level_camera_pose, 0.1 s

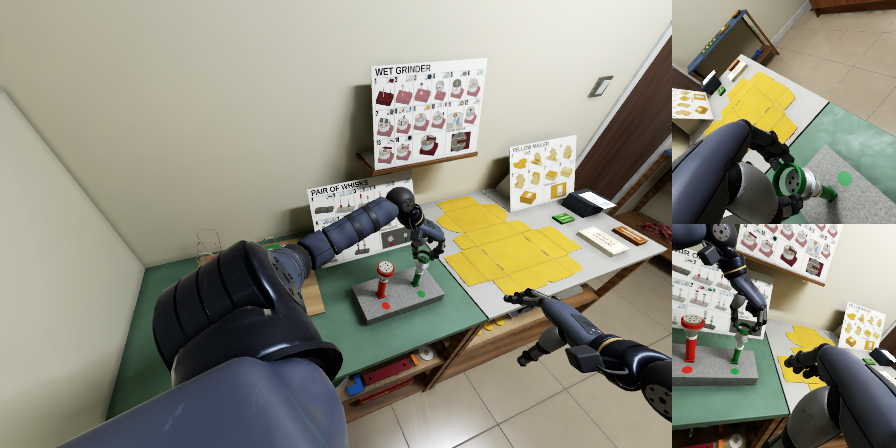R 361 491 240, -24 93 27, 19 -23 95, 96, tips 15 -12 123, 21 106 124, 4 106 125, -13 107 122, -28 104 102. L 267 580 508, 0 100 0, -100 0 -6, 32, tips 15 -22 124, 23 -69 126, 5 -70 125, -10 -43 56, -22 -42 50. Base. Head 61 42. Camera 770, 0 67 75, 100 0 0
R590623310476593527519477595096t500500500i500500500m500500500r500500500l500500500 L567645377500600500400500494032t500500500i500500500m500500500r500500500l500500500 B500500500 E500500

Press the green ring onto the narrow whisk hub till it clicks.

L567645377500600500400500494017t504456480i497525491m500523490
